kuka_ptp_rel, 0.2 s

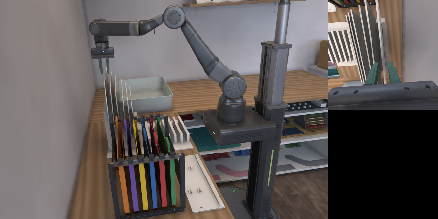R joints 12 47 41 1 91 79, 681 -194 413, 3 1 -100, 100 -1 3, 22. Torso joints 526. Base. Camera 592 1194 766, -14 -91 -40, -98 17 -5

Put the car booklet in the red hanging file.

PTP_REL {A1 0.01, A2 0.16, A3 1.68, A4 0.01, A5 -1.85, A6 -0.03}
